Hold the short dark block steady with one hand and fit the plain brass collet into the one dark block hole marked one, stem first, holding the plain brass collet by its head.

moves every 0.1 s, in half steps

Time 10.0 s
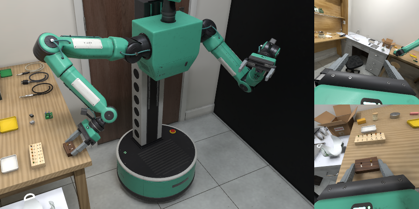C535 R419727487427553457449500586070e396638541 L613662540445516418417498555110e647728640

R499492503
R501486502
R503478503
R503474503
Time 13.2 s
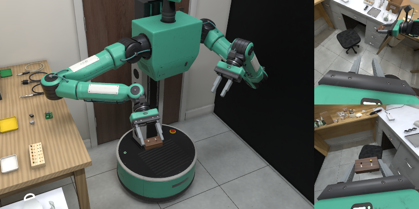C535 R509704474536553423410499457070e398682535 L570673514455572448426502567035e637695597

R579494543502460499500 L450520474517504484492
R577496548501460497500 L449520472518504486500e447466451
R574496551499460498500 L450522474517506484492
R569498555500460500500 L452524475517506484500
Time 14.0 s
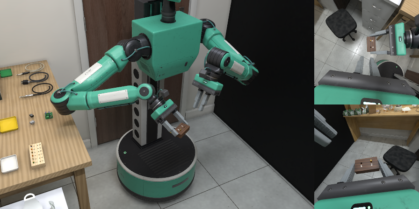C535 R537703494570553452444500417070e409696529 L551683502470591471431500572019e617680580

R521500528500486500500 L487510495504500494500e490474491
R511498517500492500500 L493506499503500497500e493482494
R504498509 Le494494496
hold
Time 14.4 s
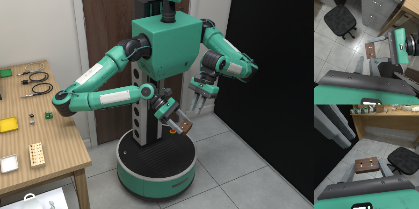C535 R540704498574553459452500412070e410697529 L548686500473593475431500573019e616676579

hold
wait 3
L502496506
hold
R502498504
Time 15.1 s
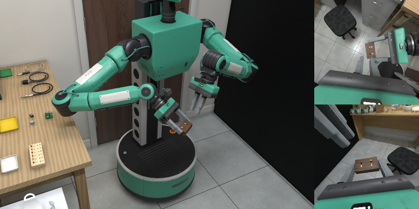C535 R540704498574553459452500412070e410697529 L549686501473593475431500573019e616676579

L500498504
hold
L499498503
L493502499
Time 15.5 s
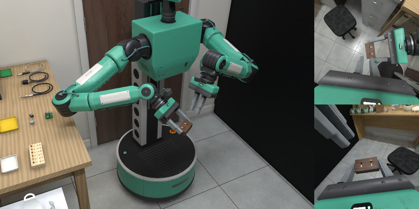C535 R540704498574553459452500412070e410697529 L548686501473593475431500573019e616676579

L486508493
L477516486
L469522483
L466528482
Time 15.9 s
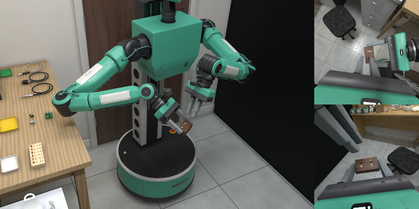C535 R540704498574553459452500412070e410697529 L545689498473593475431500573019e612677577

L471530482
L477528488
L483526492
L490520496
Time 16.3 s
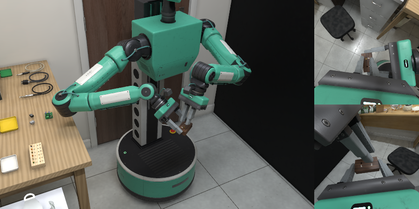C535 R540704498574553459452500412070e410697528 L538696494473593475431500573019e607679576

L496516500
hold
L502502504
hold
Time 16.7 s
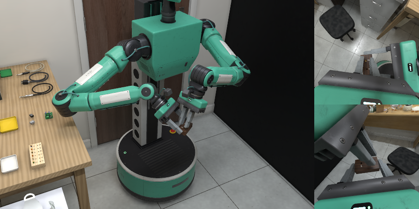C535 R540704498574553459452500412070e410697528 L538698494473593475431500573019e607680576

hold
hold
L502504504
L502510504
L503512503
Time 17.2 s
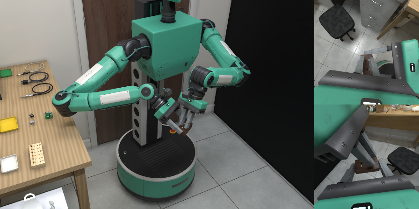C535 R540704498574553459452500412070e410697529 L538700494473593475431500573019e607681576

L502510504
L501508502
hold
hold
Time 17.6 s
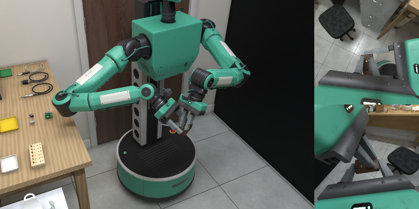C535 R540704498574553459452500412070e410697529 L538702493473593475431500573019e607682576

L502502504500500500482
hold
hold
hold
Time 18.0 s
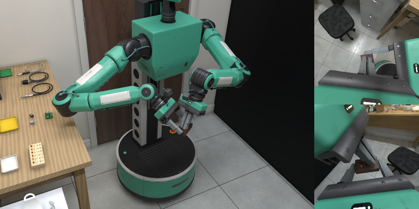C535 R541704498574553459452500412070e410697528 L538702494473593475431500573005e607682576

hold
hold
L499496503
L500490504
L500482504
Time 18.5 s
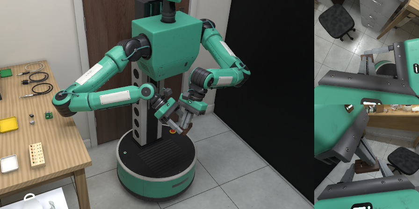C535 R540704499574553459452500412070e410697528 L538701494473593475431500573005e607681576

L500478504
L502480506
L504484509
L509490516e506508504
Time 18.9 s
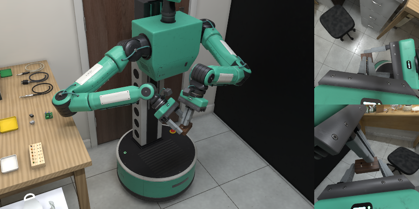C535 R540704498574553459452500412070e410697529 L539697495473593475431500573005e608679576

L512494523
L514500527
L513502525
L509504520
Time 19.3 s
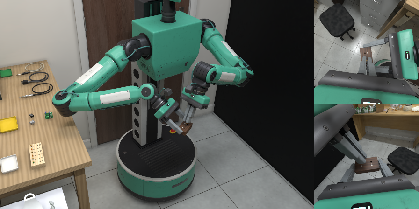C535 R540704499574553459452500412070e410697529 L541697499473593474431500573005e612682578

L505502513
L503500507
hold
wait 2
L499502503
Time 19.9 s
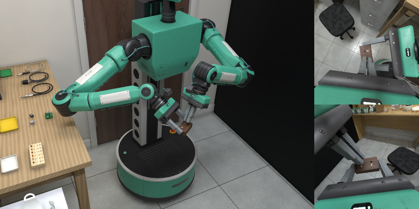C535 R540704498574553459452500412070e410697529 L542698500473593475431500573005e613683579

L499504503
L501504502
L501502502
L502502504
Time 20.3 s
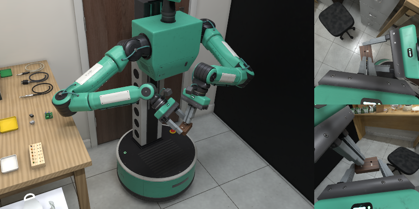C535 R540704498574553459452500412070e410697529 L542699500473593475431500573005e613683579

L502504504
L499506503
L499506503
L499506503
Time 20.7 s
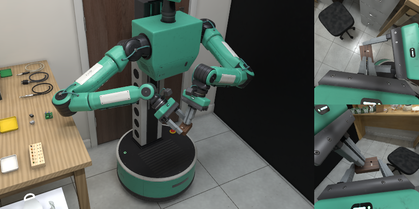C535 R540704498574553459452500412070e410697529 L542701500473593475431500573005e613684579

L500506504
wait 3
L499502503
hold
hold
L502502504500500500514
hold
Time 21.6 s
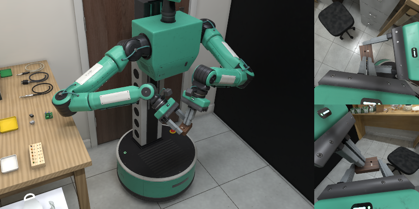C535 R540704499574553459452499412070e410697529 L542702500473593475431500573005e613685579

hold
L499502503
hold
hold
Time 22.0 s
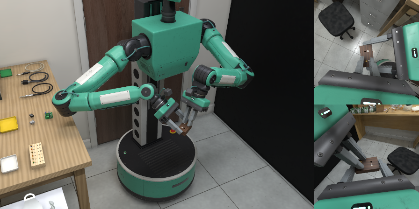C535 R540704499574553459452499412070e410697529 L542702500473593475431500573018e613685579

L500500504
L500492504
L502480504
L503466503
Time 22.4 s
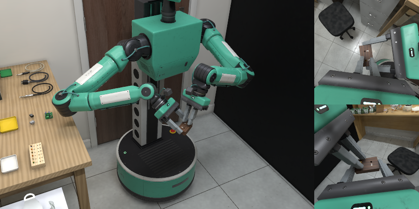C535 R540704498574553459452500412070e410697529 L542700500473593475431500573019e613684579

L506454504
L511442506
L518434507
L525430507
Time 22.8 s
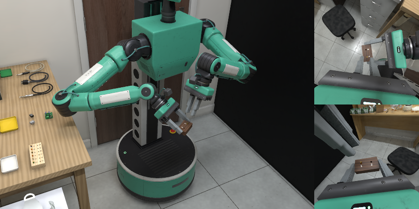C535 R540704498574553459452500412070e410697529 L544688501473593475431500573019e614677578

L527434508e518444501
L525444509e522450506
L523456508
L516470506
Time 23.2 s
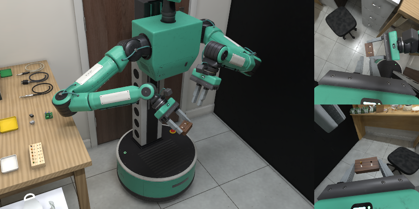C535 R540704499574553459452500412070e410697529 L550676502473593475431500573019e618667579

L510480504
L504490505
hold
L502498504
hold
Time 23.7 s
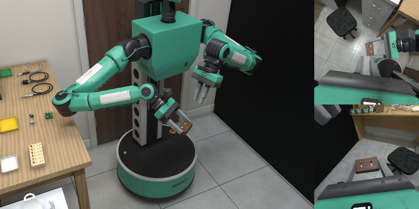C535 R540704498574553459452500412070e410697529 L550674502473593475431500573019e618666579

R498498501
R490496491500506500500
R476496480500516500500e484480504
R457496466500526500500e477474512
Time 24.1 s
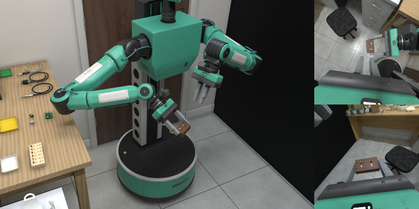C535 R538704496572553455447500415070e408695529 L551674502473593475431500573019e619666579

R442496455500534500500e472474516
R433500450498540501500e472472516
R432500453498540501500e476472515
R430500458498540501500
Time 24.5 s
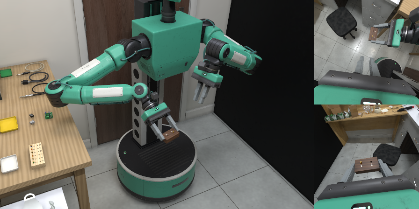C535 R522704484555553435424500435070e402687533 L551674502473593475431500573019e619666579

R427502461500540500500
R425502462500540500500
R424502465498538501500e482448510
R422504470498538501500e482428508
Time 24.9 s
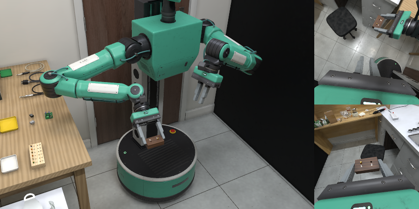C535 R506705475534553422408500460070e397677536 L551674502473593475431500573019e619666579

R420504475500540500500e492406501
R420506480500540500500e499392498
R419504482498538501500
R417506488501538502500
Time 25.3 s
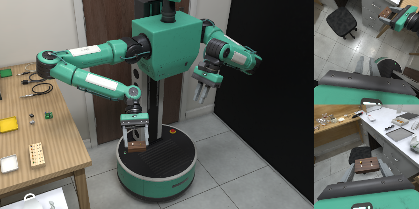C535 R491707471513553416401500484070e396654536 L551674502473593475431500573019e619666579

R416506492500538500500
R418508496500538500500
R418510500500538500500
R417510505501538502500e501478506
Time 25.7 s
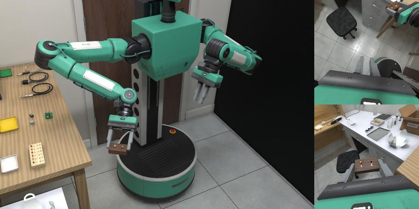C535 R473709469490553416401501513070e397644538 L551674502473593475431500573019e619666579

R417512509501540502500e503480503
R419512513500538500500
R419512515500538500500
R419510519500538500500
